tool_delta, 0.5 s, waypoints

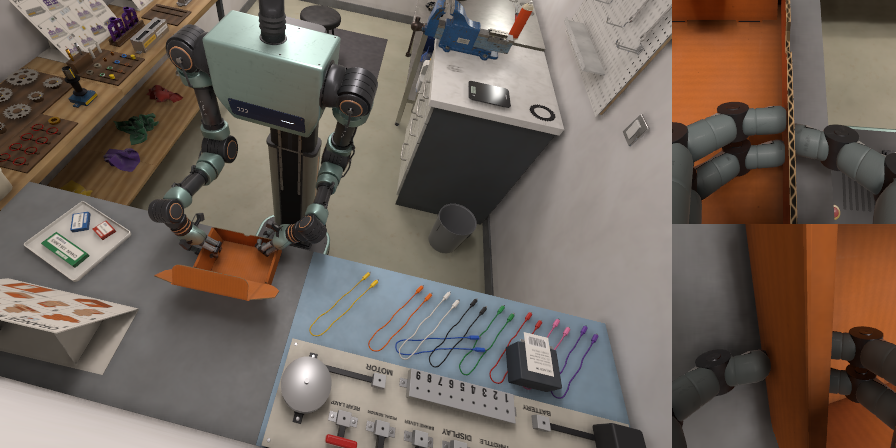R -324 1043 550, 34 94 -7, 92 -35 -18, 20, tips 0 -16 127, 12 20 129, -12 21 129. L -156 1019 595, -73 66 15, 23 3 97, 0, tips 0 10 129, 12 -5 130, -12 -5 130. Base. Camera 1914, 8 83 56, 99 -10 0

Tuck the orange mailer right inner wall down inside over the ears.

R500500496465500500486t500515491i500487496m500486495 L501499502500500500500t500485489i500513492m500513492 B500500500
